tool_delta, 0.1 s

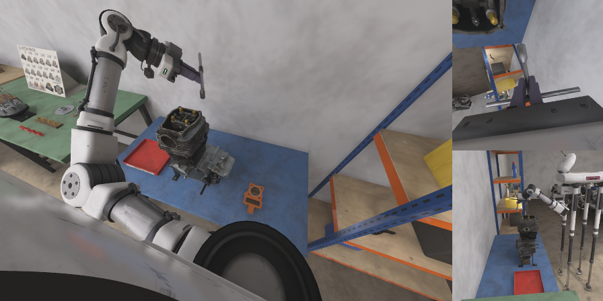R -91 227 506, 78 59 23, -14 -19 97, 9. Base. Head 21 50. Camera 794, 0 77 64, 100 0 0

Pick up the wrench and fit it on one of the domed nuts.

R531503462501494497491 B500500500 E501500
